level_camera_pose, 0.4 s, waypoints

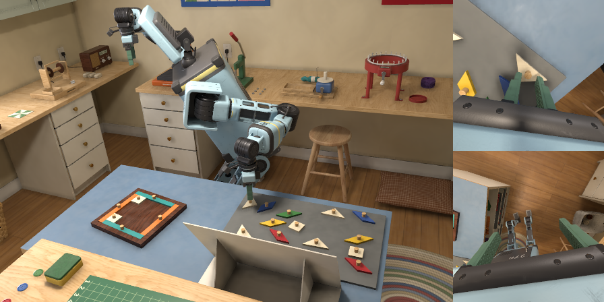R -505 524 1954, 0 100 0, -11 0 99, 110. L 17 916 1305, 0 100 0, -1 0 100, 26. Base. Camera 971, -4 48 88, 100 8 0
R374631738500600500489500599110 L504729576500600500499500600026 B500500500

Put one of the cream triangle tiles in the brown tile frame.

L504735576500600500500500600026
